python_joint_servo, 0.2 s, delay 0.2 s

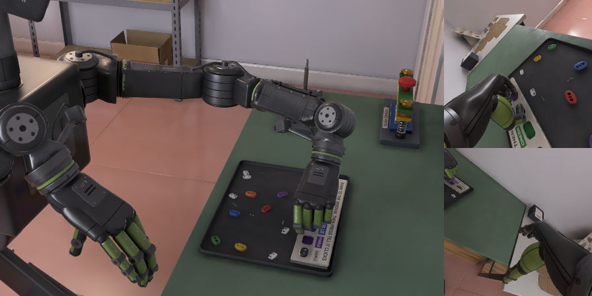R joints 113 72 -73 127 -92 95 -125, 384 -274 211, 0 0 -100, 100 0 0, 96, tips 15 -12 123, 21 106 124, 4 106 125, -13 107 122, -28 104 102. L joints 84 26 -79 52 116 -80 -71, 584 124 21, 1 -2 -100, 8 100 -2, 10, tips 17 -29 107, 17 -65 108, 6 -43 74, -10 -40 66, -22 -39 60. Torso joints 246. Base. Camera 745 -843 789, -28 81 -52, 94 33 0
right.servo_j([1.970, 1.256, -1.279, 2.225, -1.602, 1.660, -2.188])
right.gripper.move(0.096)
right.move_thumb(0.015, -0.012, 0.123)
right.move_index(0.021, 0.106, 0.124)
right.move_middle(0.004, 0.106, 0.125)
right.move_ring(-0.013, 0.107, 0.122)
right.move_little(-0.028, 0.104, 0.102)
left.servo_j([1.471, 0.452, -1.373, 0.915, 2.026, -1.393, -1.243])
left.gripper.move(0.010)
left.move_thumb(0.017, -0.029, 0.107)
left.move_index(0.017, -0.065, 0.108)
left.move_middle(0.006, -0.043, 0.074)
left.move_ring(-0.010, -0.040, 0.066)
left.move_little(-0.022, -0.039, 0.060)
torso.move(0.246)
base.move(0.000, 0.000, 0.000)

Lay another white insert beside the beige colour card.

right.servo_j([1.969, 1.256, -1.280, 2.224, -1.603, 1.659, -2.189])
left.servo_j([1.440, 0.546, -1.398, 1.138, 2.040, -1.343, -1.210])
left.move_index(0.017, -0.064, 0.108)
left.move_ring(-0.010, -0.041, 0.066)
left.move_little(-0.021, -0.039, 0.059)
